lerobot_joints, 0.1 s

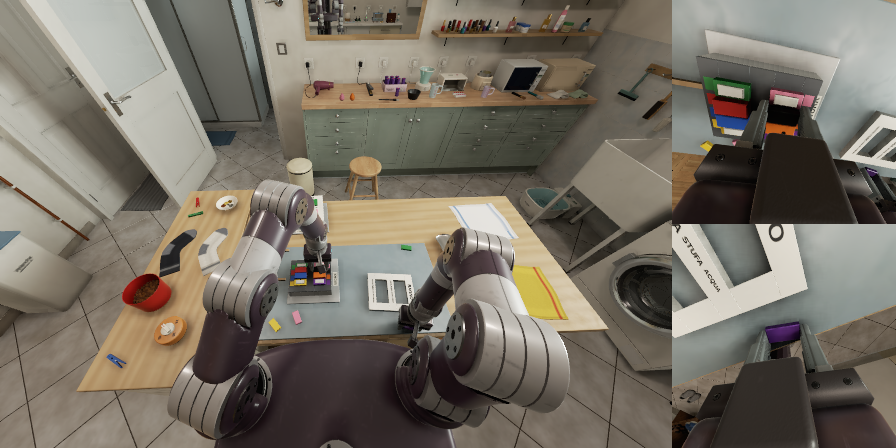R joints 21 3 88 90 0 -1 -7, 245 -261 26, 0 0 -100, -24 -97 0, 44. L joints -20 54 6 98 0 23 20, 457 45 88, 0 0 -100, 0 -100 0, 44. Torso joints 779. Base. Camera 20 -6 851, 65 -2 -76, -3 -100 0
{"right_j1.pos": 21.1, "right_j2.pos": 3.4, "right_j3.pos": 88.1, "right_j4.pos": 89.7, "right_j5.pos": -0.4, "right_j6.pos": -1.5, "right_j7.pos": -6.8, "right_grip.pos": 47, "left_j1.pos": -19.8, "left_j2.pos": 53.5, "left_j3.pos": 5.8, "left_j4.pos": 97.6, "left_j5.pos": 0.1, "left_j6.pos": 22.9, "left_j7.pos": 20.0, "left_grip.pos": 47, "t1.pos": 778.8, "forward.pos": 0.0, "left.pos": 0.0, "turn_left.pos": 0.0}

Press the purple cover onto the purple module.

{"right_j1.pos": 21.1, "right_j2.pos": 3.6, "right_j3.pos": 88.1, "right_j4.pos": 89.6, "right_j5.pos": -0.5, "right_j6.pos": -1.4, "right_j7.pos": -6.8, "right_grip.pos": 35, "left_j1.pos": -20.0, "left_j2.pos": 54.0, "left_j3.pos": 5.8, "left_j4.pos": 97.2, "left_j5.pos": -0.8, "left_j6.pos": 23.1, "left_j7.pos": 21.0, "left_grip.pos": 35, "t1.pos": 778.9, "forward.pos": -0.1, "left.pos": 0.3, "turn_left.pos": 0.0}
